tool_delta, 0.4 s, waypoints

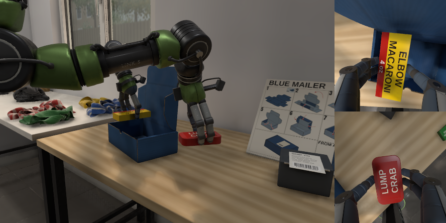R 89 185 582, 24 97 -5, 16 -9 -98, 53, tips 0 -39 145, 12 30 146, -12 31 147. L -140 199 918, 8 96 26, 62 16 -77, 52, tips 0 39 145, 12 -30 146, -12 -30 146. Base. Camera 330, 0 21 98, 100 -1 0

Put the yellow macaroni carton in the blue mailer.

R461460479508503468485t500517498i500487497m500486497 L490529579499501501485t500483498i500513497m500513497 B500500500
